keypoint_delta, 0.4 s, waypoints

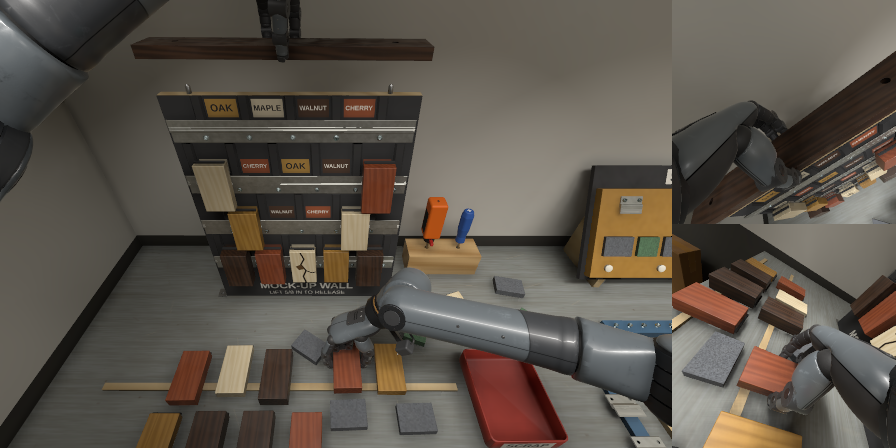R 22 647 326, 0 99 -15, -99 2 14, 32, tips 16 13 123, 26 78 125, 6 44 64, -13 42 56. L -74 98 525, 0 100 0, 0 0 -100, 52, tips 17 -11 123, 27 -80 125, 6 -80 125, -16 -81 121. Base. Head 0 40. Camera 677, 0 64 77, 100 0 0

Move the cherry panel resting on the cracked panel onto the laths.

R500505500485501503515500498t503521497i498480496m500500500r500500500 L500499499500500516500500486t502473495i501515498m499509498r497504499 B500500500
